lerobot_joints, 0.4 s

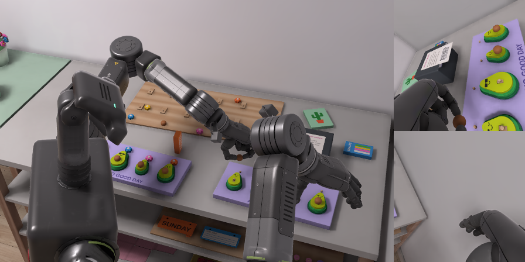R joints 122 40 -69 97 -100 103 -126, 519 -176 327, 0 0 -100, 100 0 0, 96, tips 15 -12 123, 21 106 124, 4 106 125, -13 107 122, -28 104 102. L joints 123 63 -113 126 63 -65 67, 484 239 73, 0 0 -100, -100 5 1, 7, tips 17 -32 106, 18 -61 108, 6 -45 63, -10 -43 56, -22 -42 51. Torso joints 180. Base. Camera 173 -760 1034, 14 76 -63, 98 -21 -3
{"right_j1.pos": 121.8, "right_j2.pos": 39.7, "right_j3.pos": -68.6, "right_j4.pos": 96.7, "right_j5.pos": -100.1, "right_j6.pos": 103.0, "right_j7.pos": -126.4, "right_grip.pos": 100, "right_thumb_x.pos": 14.9, "right_thumb_y.pos": -12.0, "right_thumb_z.pos": 123.1, "right_index_x.pos": 21.1, "right_index_y.pos": 105.6, "right_index_z.pos": 124.2, "right_middle_x.pos": 3.9, "right_middle_y.pos": 106.3, "right_middle_z.pos": 125.3, "right_ring_x.pos": -12.5, "right_ring_y.pos": 106.7, "right_ring_z.pos": 121.6, "right_little_x.pos": -28.2, "right_little_y.pos": 104.4, "right_little_z.pos": 102.2, "left_j1.pos": 122.8, "left_j2.pos": 63.1, "left_j3.pos": -113.3, "left_j4.pos": 125.6, "left_j5.pos": 63.0, "left_j6.pos": -64.7, "left_j7.pos": 67.3, "left_grip.pos": 7, "left_thumb_x.pos": 17.4, "left_thumb_y.pos": -31.5, "left_thumb_z.pos": 106.4, "left_index_x.pos": 18.3, "left_index_y.pos": -61.2, "left_index_z.pos": 108.0, "left_middle_x.pos": 6.5, "left_middle_y.pos": -45.4, "left_middle_z.pos": 63.1, "left_ring_x.pos": -9.9, "left_ring_y.pos": -43.2, "left_ring_z.pos": 56.2, "left_little_x.pos": -22.2, "left_little_y.pos": -41.6, "left_little_z.pos": 50.9, "t1.pos": 180.0, "forward.pos": 0.0, "left.pos": 0.0, "turn_left.pos": 0.0}

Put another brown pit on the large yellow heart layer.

{"right_j1.pos": 122.0, "right_j2.pos": 39.8, "right_j3.pos": -68.5, "right_j4.pos": 96.7, "right_j5.pos": -100.0, "right_j6.pos": 103.1, "right_j7.pos": -126.3, "right_grip.pos": 100, "right_thumb_x.pos": 14.9, "right_thumb_y.pos": -12.0, "right_thumb_z.pos": 123.1, "right_index_x.pos": 21.1, "right_index_y.pos": 105.6, "right_index_z.pos": 124.3, "right_middle_x.pos": 3.9, "right_middle_y.pos": 106.3, "right_middle_z.pos": 125.3, "right_ring_x.pos": -12.6, "right_ring_y.pos": 106.7, "right_ring_z.pos": 121.6, "right_little_x.pos": -28.2, "right_little_y.pos": 104.3, "right_little_z.pos": 102.2, "left_j1.pos": 119.9, "left_j2.pos": 47.4, "left_j3.pos": -110.9, "left_j4.pos": 119.1, "left_j5.pos": 62.6, "left_j6.pos": -66.3, "left_j7.pos": 77.1, "left_grip.pos": 0, "left_thumb_x.pos": 17.1, "left_thumb_y.pos": -34.3, "left_thumb_z.pos": 104.6, "left_index_x.pos": 19.2, "left_index_y.pos": -56.1, "left_index_z.pos": 105.9, "left_middle_x.pos": 6.5, "left_middle_y.pos": -45.4, "left_middle_z.pos": 63.0, "left_ring_x.pos": -9.9, "left_ring_y.pos": -43.3, "left_ring_z.pos": 56.0, "left_little_x.pos": -22.0, "left_little_y.pos": -41.6, "left_little_z.pos": 50.8, "t1.pos": 179.5, "forward.pos": 0.0, "left.pos": 0.0, "turn_left.pos": 0.0}
